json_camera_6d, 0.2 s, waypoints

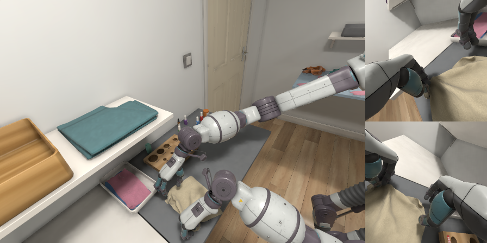R -51 306 789, 1 85 52, -83 30 -48, 54, tips 21 21 153, 30 95 155, 6 95 155. L 36 423 678, 1 82 58, 84 -32 43, 0, tips 20 -50 152, 30 -66 154, 6 -68 154. Base. Camera 755, -9 -82 -57
{"right": {"position": [-0.051, 0.306, 0.789], "rotation": [0.565, 0.427, -0.706, -0.825, 0.305, -0.476], "gripper": 0.054, "thumb": [0.021, 0.021, 0.153], "index": [0.030, 0.095, 0.155], "middle": [0.006, 0.095, 0.155]}, "left": {"position": [0.036, 0.423, 0.678], "rotation": [-0.536, -0.485, 0.691, 0.844, -0.316, 0.433], "gripper": 0.000, "thumb": [0.020, -0.050, 0.152], "index": [0.030, -0.066, 0.154], "middle": [0.006, -0.068, 0.154]}, "base": [0.000, 0.000, 0.000]}

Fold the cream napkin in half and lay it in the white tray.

{"right": {"position": [-0.051, 0.306, 0.790], "rotation": [0.565, 0.427, -0.707, -0.825, 0.305, -0.475], "gripper": 0.054, "thumb": [0.021, 0.022, 0.153], "index": [0.030, 0.095, 0.155], "middle": [0.006, 0.095, 0.155]}, "left": {"position": [0.032, 0.425, 0.676], "rotation": [-0.529, -0.490, 0.693, 0.849, -0.310, 0.428], "gripper": 0.006, "thumb": [0.022, -0.044, 0.154], "index": [0.030, -0.072, 0.155], "middle": [0.006, -0.072, 0.155]}, "base": [0.000, 0.000, 0.000]}
